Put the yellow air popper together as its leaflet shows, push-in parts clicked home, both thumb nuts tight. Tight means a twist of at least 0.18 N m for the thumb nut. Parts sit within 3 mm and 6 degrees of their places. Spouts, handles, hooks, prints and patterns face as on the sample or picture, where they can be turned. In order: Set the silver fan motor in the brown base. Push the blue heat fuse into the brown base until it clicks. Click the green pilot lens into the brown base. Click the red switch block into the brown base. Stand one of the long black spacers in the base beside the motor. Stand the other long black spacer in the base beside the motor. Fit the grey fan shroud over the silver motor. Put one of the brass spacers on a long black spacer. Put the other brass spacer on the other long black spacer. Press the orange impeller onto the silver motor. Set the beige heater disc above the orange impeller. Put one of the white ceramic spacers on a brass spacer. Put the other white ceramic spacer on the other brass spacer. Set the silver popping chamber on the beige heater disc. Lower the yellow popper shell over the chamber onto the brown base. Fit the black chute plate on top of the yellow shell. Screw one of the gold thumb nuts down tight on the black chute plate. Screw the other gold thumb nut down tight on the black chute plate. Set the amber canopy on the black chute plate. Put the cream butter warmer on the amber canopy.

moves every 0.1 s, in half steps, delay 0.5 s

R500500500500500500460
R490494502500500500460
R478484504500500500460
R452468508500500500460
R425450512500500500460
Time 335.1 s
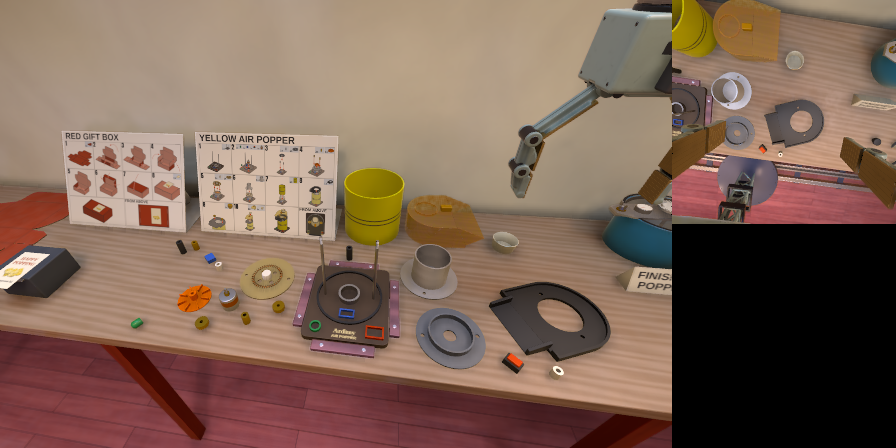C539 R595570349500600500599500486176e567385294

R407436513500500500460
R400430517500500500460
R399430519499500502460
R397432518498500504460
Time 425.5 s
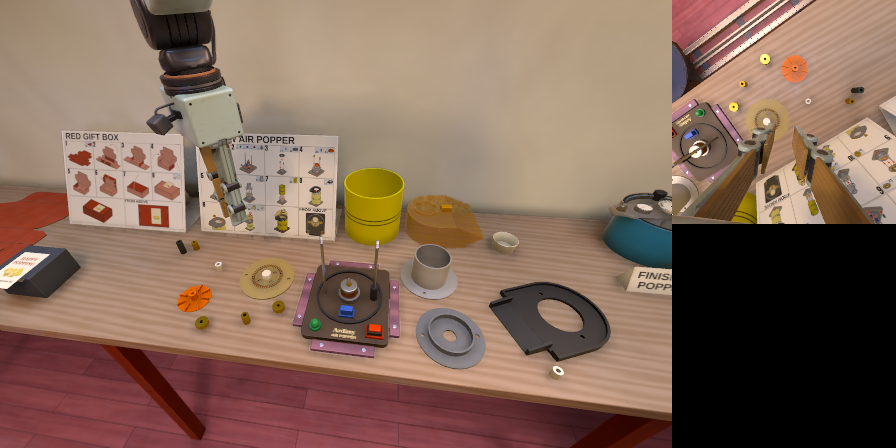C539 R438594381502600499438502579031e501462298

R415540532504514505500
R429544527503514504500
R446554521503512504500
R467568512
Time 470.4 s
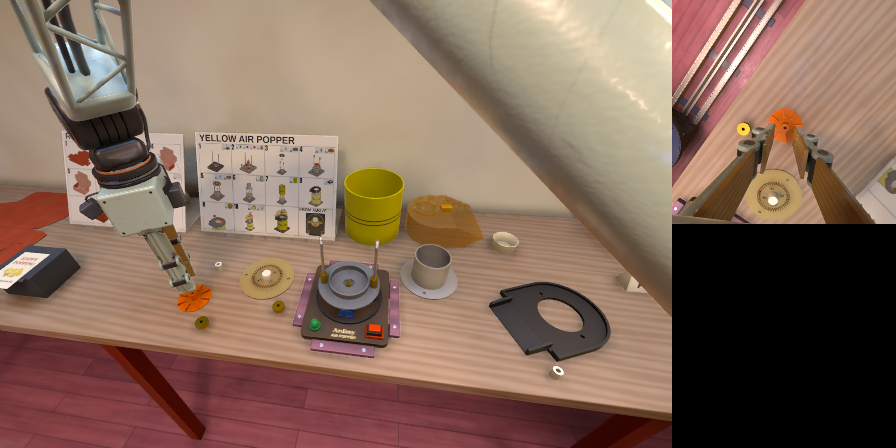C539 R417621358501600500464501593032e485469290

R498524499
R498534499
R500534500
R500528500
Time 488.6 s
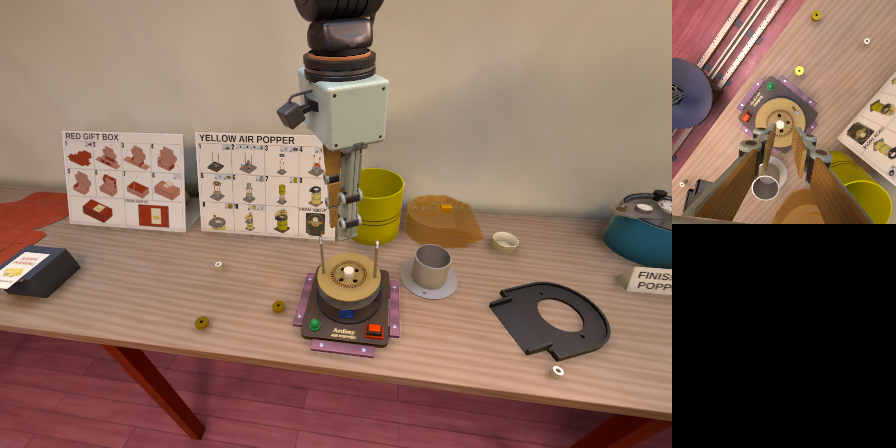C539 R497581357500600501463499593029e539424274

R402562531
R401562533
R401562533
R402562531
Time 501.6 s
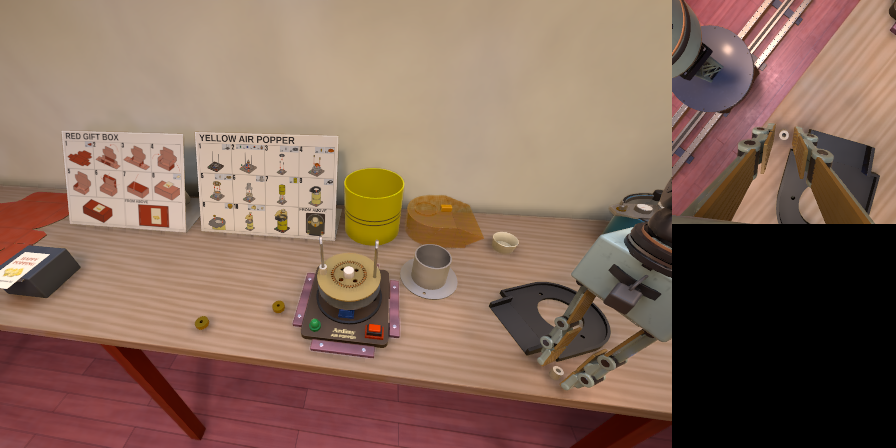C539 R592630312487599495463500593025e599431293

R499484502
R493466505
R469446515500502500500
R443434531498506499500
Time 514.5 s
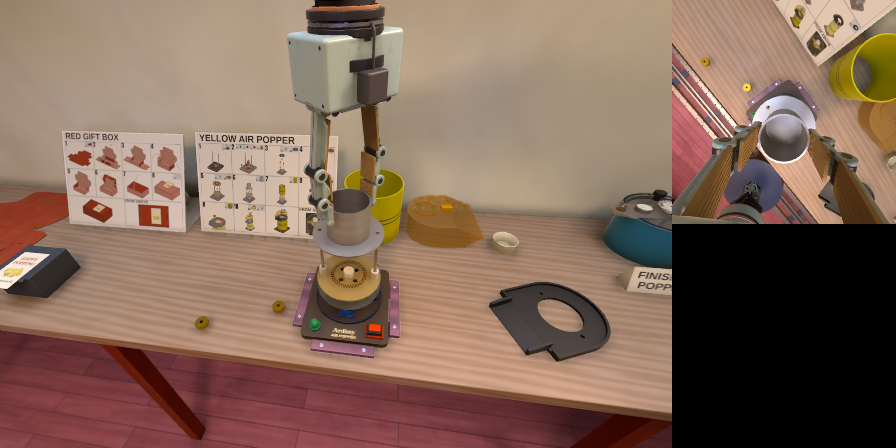C539 R504573355500600500580500560077e545419269

R499516502
R500512500
R500510500
R500508500
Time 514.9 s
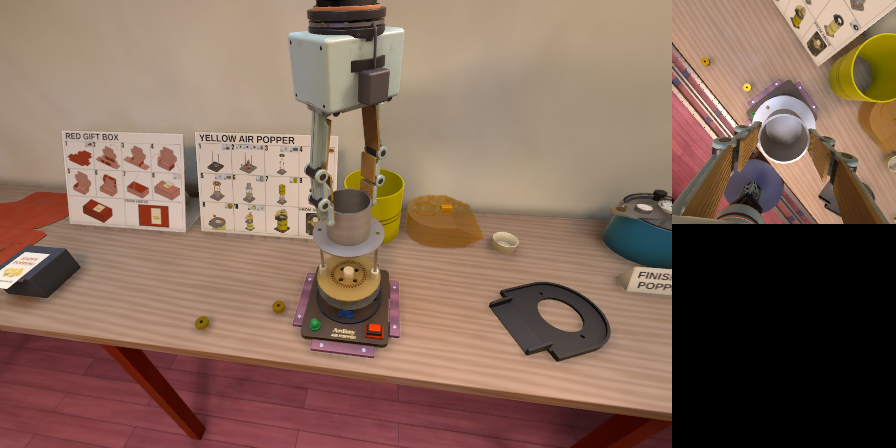C539 R504573355500600500580500560077e545419269

R500504500
hold
hold
hold
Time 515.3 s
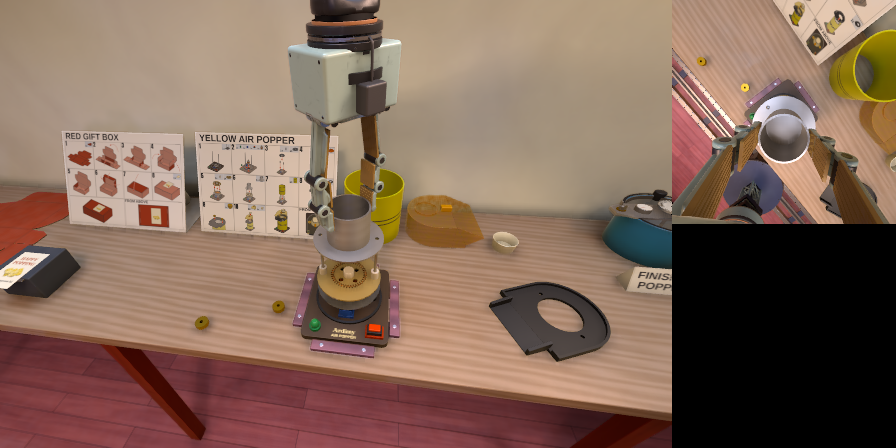C539 R504577355501600500580499559077e544420270

R500506500
R502512501
R502516501
R500514500
R500512500
R500508500
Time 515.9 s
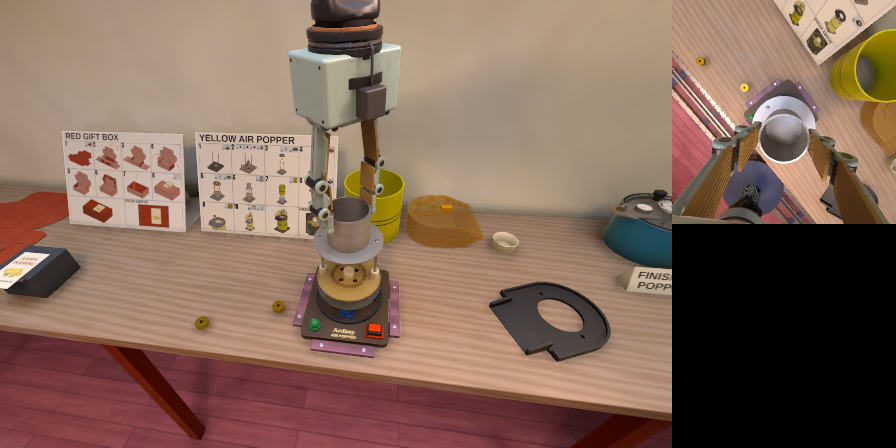C539 R504578355500600500580499559077e544420271

R500506500
hold
hold
R502504501
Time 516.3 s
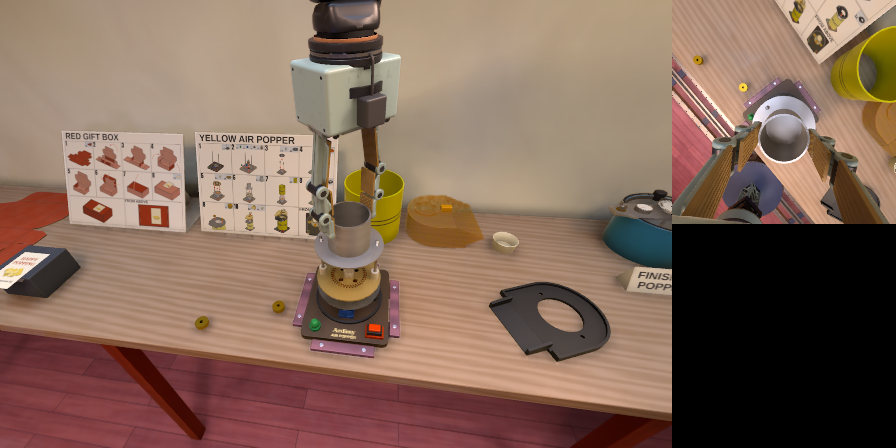C539 R504581355500600500580500559077e543421273

R503502499
R500502500
R493502501
R495502504
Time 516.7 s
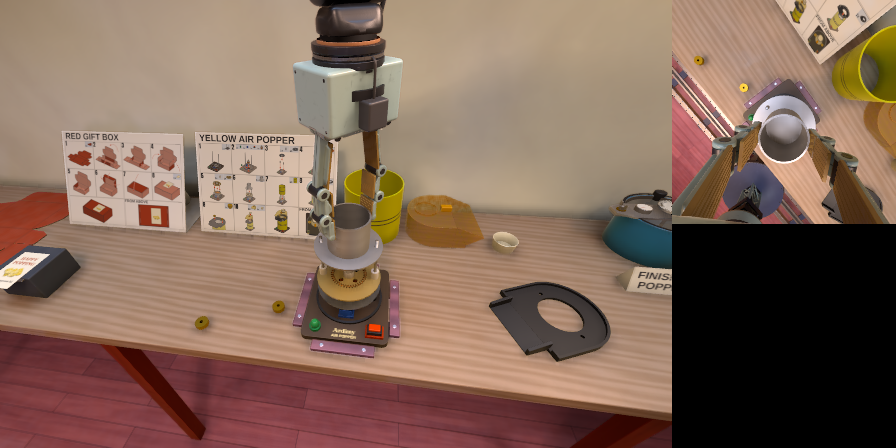C539 R504581355500600500580500559077e544421273

R500502504500500500500
R502504501
R500502496
R499502497501498498500
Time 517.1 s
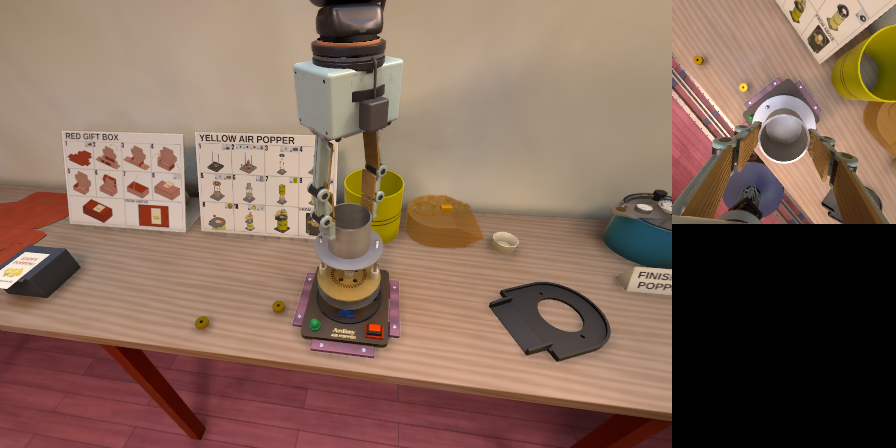C539 R504581355500600500580500559077e543421272

R499502502
R500500504498502499500
R499498502500506500500
R500500500
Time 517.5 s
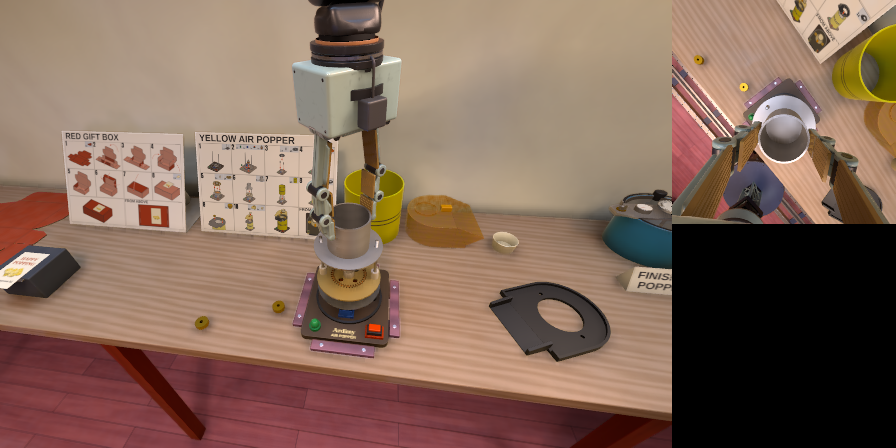C539 R504581355499600500580500559077e544421272

R500502500502498501500
hold
hold
hold
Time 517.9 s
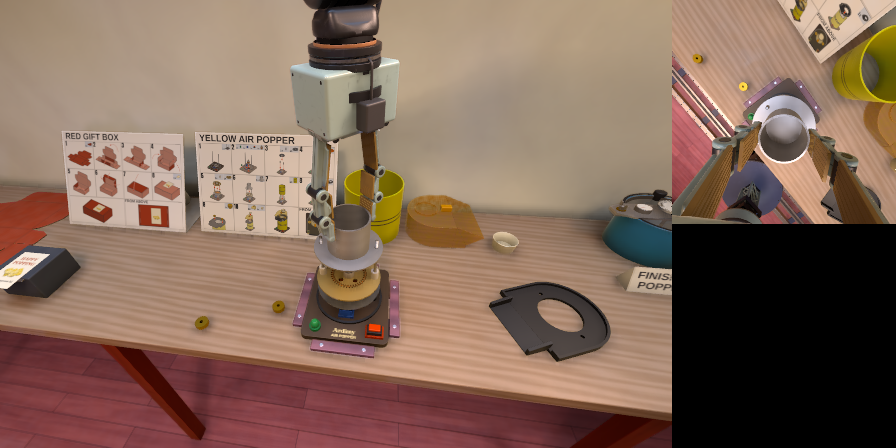C539 R504581355501600499581500559077e543422273

R500512500
R500528500
R500546500
R499554502
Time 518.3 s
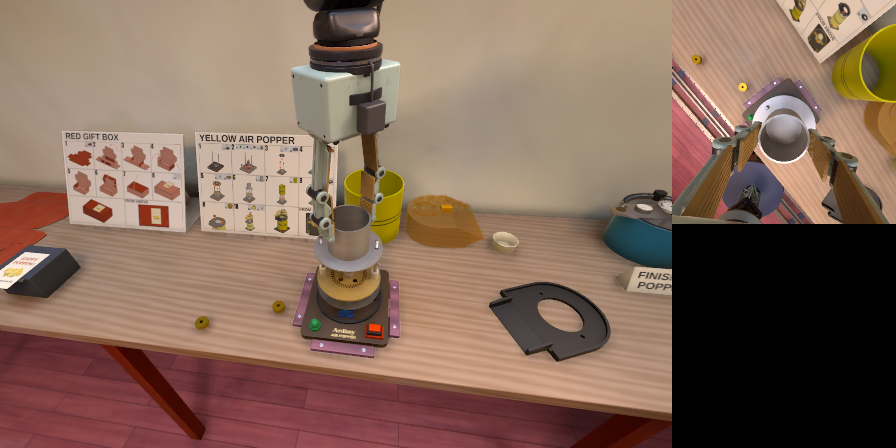C539 R504582355500600500581500559077e543422273

R500550500
R500534500
R500520500
R500516500
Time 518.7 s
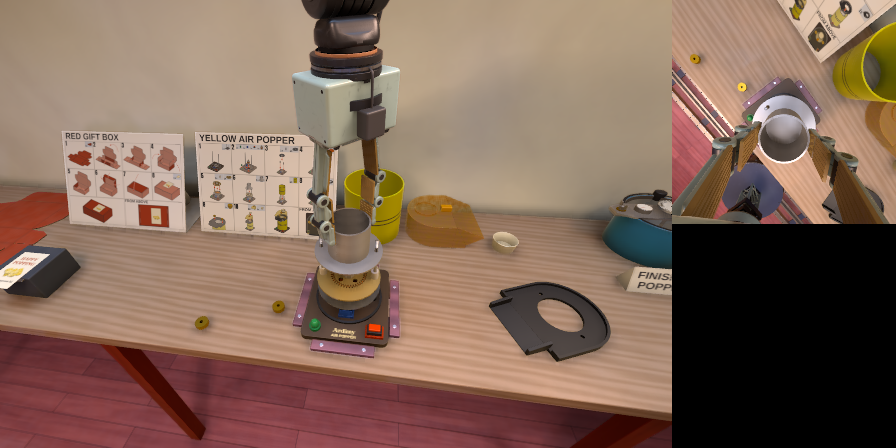C539 R504587355500600500581500559077e542424276

R500508500
hold
hold
R500500500
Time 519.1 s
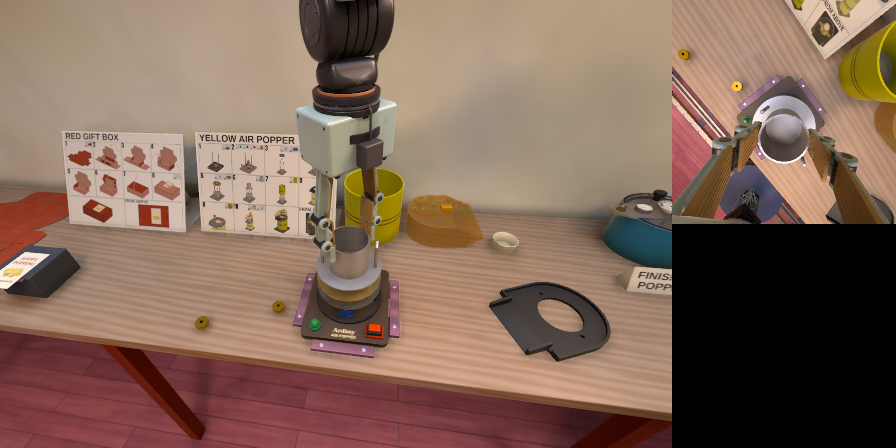C539 R504596355500600500581500559077e540427280

hold
hold
hold
hold
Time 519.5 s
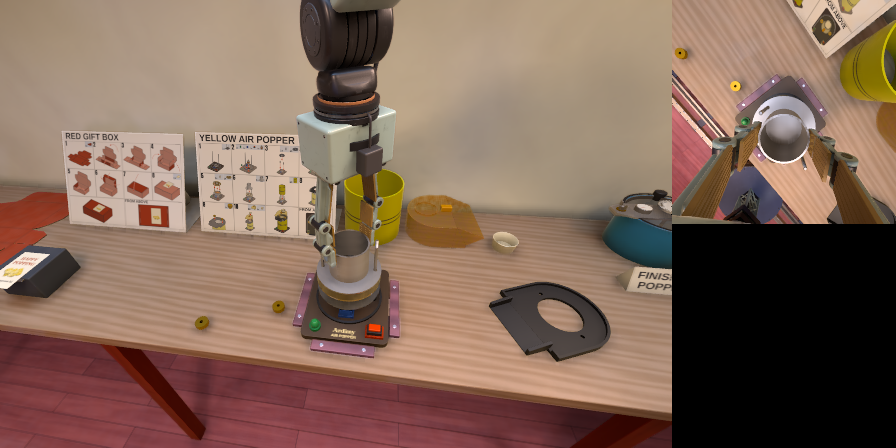C539 R504597355500600500581500559077e539428281

hold
hold
hold
R500500500500500500510
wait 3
R497498501
R497486501
R500466500
